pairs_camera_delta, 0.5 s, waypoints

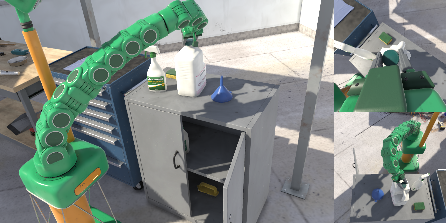R 112 -371 1517, -10 24 97, 96 -23 16, 46. Camera 1693, -11 -84 -53

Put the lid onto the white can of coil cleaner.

position x=+2 y=+4 z=+5 rotation rx=+1.1 ry=+10.0 rz=+6.6 grip=-10
